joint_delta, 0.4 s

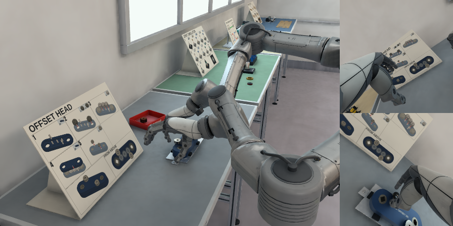R joints 91 37 -106 104 44 -61 107, 691 -24 53, 2 0 -100, 100 0 2, 20, tips 14 23 135, 16 73 135, 7 47 80, -11 43 71. L joints 51 68 -46 126 -157 69 -108, 644 230 158, 49 -1 -87, -87 1 -49, 84, tips 10 -1 134, 25 -101 135, 7 -101 136, -11 -102 131. Torso joints 711. Base. Camera 349 1083 654, 29 -88 -39, -95 -31 1

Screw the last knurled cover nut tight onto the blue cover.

R496514499522486492510496t501504499i500500500m500500500r500500500 L500500500500500499500499t500500500 B500500500
